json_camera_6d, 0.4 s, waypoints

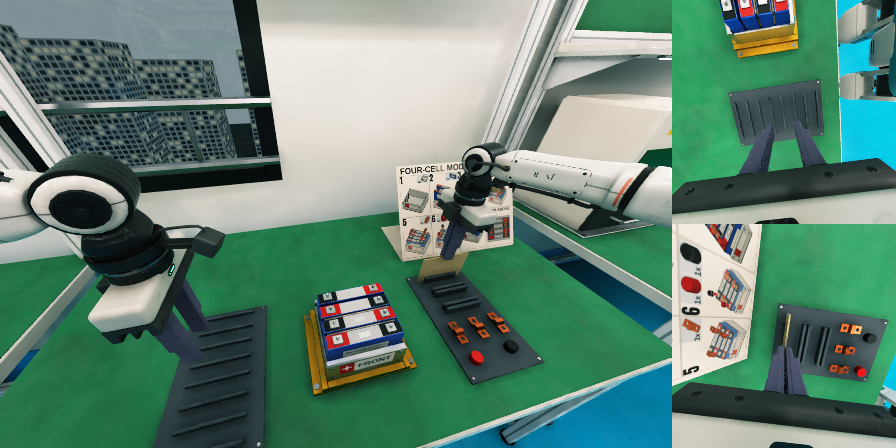R 300 81 604, 0 82 58, 23 56 -80, 2. L -224 183 356, 0 82 58, 23 56 -80, 38. Base. Camera 521, 0 -82 -58
{"right": {"position": [0.300, 0.081, 0.604], "rotation": [0.973, -0.134, 0.187, 0.230, 0.561, -0.795], "gripper": 0.002}, "left": {"position": [-0.224, 0.183, 0.356], "rotation": [0.973, -0.135, 0.187, 0.231, 0.561, -0.795], "gripper": 0.038}, "base": [0.000, 0.000, 0.000]}

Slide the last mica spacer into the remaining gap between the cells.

{"right": {"position": [0.290, 0.054, 0.572], "rotation": [0.973, -0.134, 0.187, 0.230, 0.562, -0.795], "gripper": 0.000}, "left": {"position": [-0.223, 0.182, 0.356], "rotation": [0.973, -0.132, 0.189, 0.231, 0.564, -0.793], "gripper": 0.038}, "base": [-0.001, 0.000, 0.000]}
